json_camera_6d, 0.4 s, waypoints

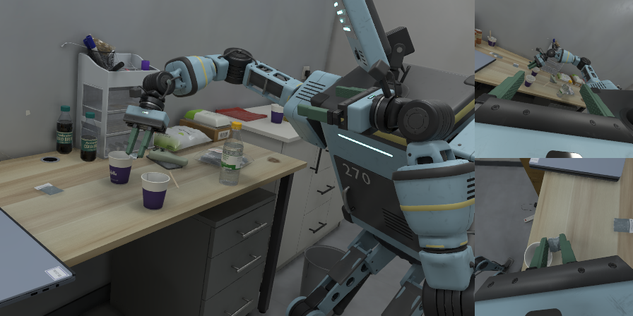R -274 -17 1223, -25 91 -32, -96 -20 18, 23. L 168 -112 892, -68 -24 69, 73 -37 58, 110. Camera 547, 14 -94 -30
{"right": {"position": [-0.274, -0.017, 1.223], "rotation": [-0.097, -0.349, -0.932, -0.963, -0.204, 0.176], "gripper": 0.023}, "left": {"position": [0.168, -0.112, 0.892], "rotation": [-0.118, -0.895, -0.430, 0.725, -0.373, 0.578], "gripper": 0.110}}

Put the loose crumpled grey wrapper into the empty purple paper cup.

{"right": {"position": [-0.211, -0.006, 1.238], "rotation": [-0.016, -0.378, -0.926, -0.981, -0.173, 0.088], "gripper": 0.021}, "left": {"position": [0.168, -0.112, 0.892], "rotation": [-0.118, -0.895, -0.429, 0.725, -0.373, 0.579], "gripper": 0.110}}
